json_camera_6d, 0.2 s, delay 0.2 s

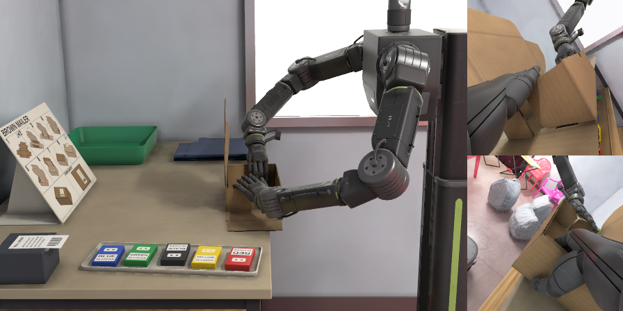R 94 80 2100, 8 99 11, 3 11 -99, 24, tips 13 24 103, 17 61 105, 3 61 105, -10 64 102, -23 59 92. L 71 137 1897, -5 56 83, 40 77 -50, 24, tips 41 -89 62, 22 -122 80, 4 -129 86, -15 -121 82, -37 -103 69. Base. Camera 1425, -2 -97 -25
{"right": {"position": [0.094, 0.080, 2.100], "rotation": [0.996, -0.085, 0.025, 0.034, 0.111, -0.993], "gripper": 0.024, "thumb": [0.013, 0.024, 0.103], "index": [0.017, 0.061, 0.105], "middle": [0.003, 0.061, 0.105], "ring": [-0.010, 0.064, 0.102], "little": [-0.023, 0.059, 0.092]}, "left": {"position": [0.071, 0.137, 1.897], "rotation": [0.916, -0.306, 0.261, 0.399, 0.772, -0.495], "gripper": 0.024, "thumb": [0.041, -0.089, 0.062], "index": [0.022, -0.122, 0.080], "middle": [0.004, -0.129, 0.086], "ring": [-0.015, -0.121, 0.082], "little": [-0.037, -0.103, 0.069]}, "base": [0.000, 0.000, 0.000]}

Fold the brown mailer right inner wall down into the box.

{"right": {"position": [0.093, 0.077, 2.108], "rotation": [0.995, -0.098, 0.031, 0.045, 0.144, -0.989], "gripper": 0.008, "thumb": [0.014, 0.038, 0.100], "index": [0.018, 0.047, 0.102], "middle": [0.003, 0.052, 0.103], "ring": [-0.010, 0.062, 0.102], "little": [-0.023, 0.055, 0.092]}, "left": {"position": [0.071, 0.138, 1.897], "rotation": [0.916, -0.306, 0.259, 0.398, 0.770, -0.498], "gripper": 0.024, "thumb": [0.040, -0.089, 0.063], "index": [0.022, -0.121, 0.081], "middle": [0.004, -0.128, 0.086], "ring": [-0.015, -0.121, 0.082], "little": [-0.033, -0.102, 0.072]}, "base": [0.000, 0.000, 0.000]}
